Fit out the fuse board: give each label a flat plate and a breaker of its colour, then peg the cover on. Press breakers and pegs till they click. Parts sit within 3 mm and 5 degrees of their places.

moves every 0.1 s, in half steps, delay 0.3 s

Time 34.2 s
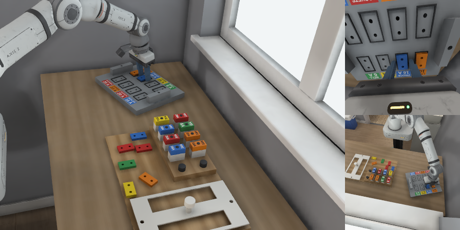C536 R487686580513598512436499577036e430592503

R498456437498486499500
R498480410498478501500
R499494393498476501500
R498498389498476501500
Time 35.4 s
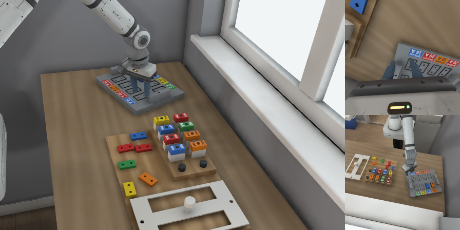C536 R486675529508599513411501546040e429556476

R498502389496474501500
R496500390496474501500
R496500390498476501500
R498502389498476501500
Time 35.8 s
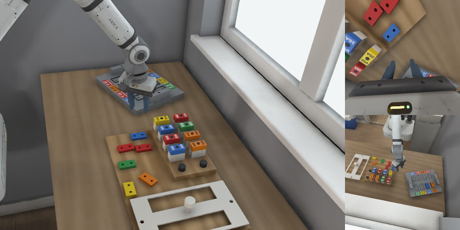C536 R486675505505599513404501530040e430549464

R498502389496476501500
R498502389496476501500
R498500389498474499500
R498500389498474499500
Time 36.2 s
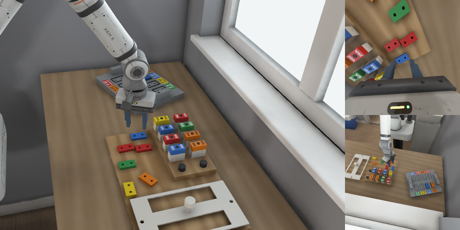C536 R485676481502599512401501511040e431545452

R497502388496476501500
R498502389496476501500
R498502391498476501500
R498502397498478501500
